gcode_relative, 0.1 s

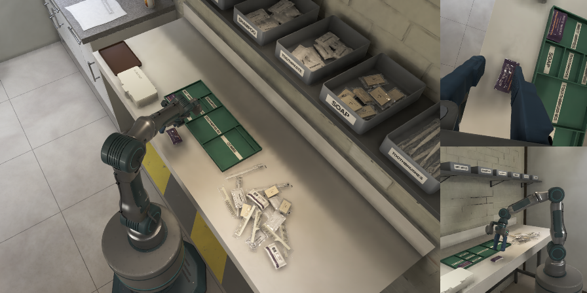R 351 308 89, 0 45 -89, 100 1 1, 52. Base. Camera -63 -710 1422, 32 49 -81, 84 -55 0

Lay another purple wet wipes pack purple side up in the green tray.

G91 G1 X-4.0 Y-0.7 Z2.5 A-6.5 B0.1 C-0.2 S52.4
